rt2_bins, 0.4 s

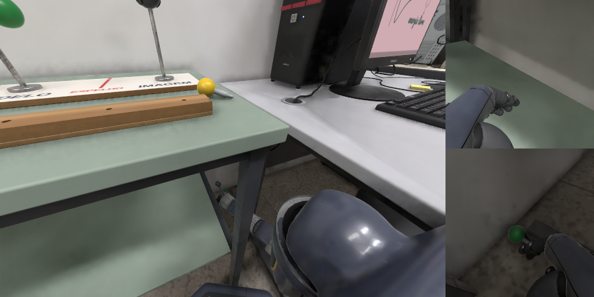R 564 -391 83, 58 31 -75, 14 -95 -28, 96, tips 15 -11 123, 24 105 125, 6 106 126, -10 40 66, -22 39 59. L 424 379 511, 42 -67 -61, -85 -52 -1, 96, tips 15 12 123, 21 -106 124, 4 -106 125, -13 -107 122, -28 -104 102. Base. Head -39 35. Camera 100 -55 886, 63 -51 -58, -63 -78 0

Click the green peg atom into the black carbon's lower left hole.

0 142 112 122 94 133 148 0 128 128 128 128 129 128 128 128 128 128 128 128 128 128 128 128 128 128 128 128 128 0 128 128 128 128 128 128 128 128 128 128 128 128 128 128 128 128 128 128 128 128
